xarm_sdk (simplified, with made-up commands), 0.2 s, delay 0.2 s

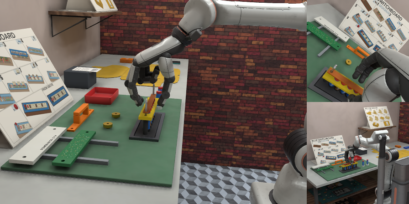R 542 20 95, 0 0 -100, 100 0 0, 42, tips 21 35 177, 34 98 178, 9 98 178, -14 57 94, -31 55 84. Base. Camera 439 895 368, 10 -95 -30, -99 -12 4
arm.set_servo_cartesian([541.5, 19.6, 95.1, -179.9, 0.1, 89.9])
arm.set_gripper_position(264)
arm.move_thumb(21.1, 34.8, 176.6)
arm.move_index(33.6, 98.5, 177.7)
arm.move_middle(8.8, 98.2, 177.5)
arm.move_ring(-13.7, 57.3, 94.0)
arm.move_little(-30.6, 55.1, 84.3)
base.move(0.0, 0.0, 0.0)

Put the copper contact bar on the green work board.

arm.set_gripper_position(77)
arm.move_thumb(21.1, 49.7, 176.6)
arm.move_index(33.6, 85.0, 177.8)
arm.move_middle(8.8, 85.0, 177.6)
arm.move_ring(-13.7, 57.4, 94.0)
arm.move_little(-30.4, 55.1, 84.4)
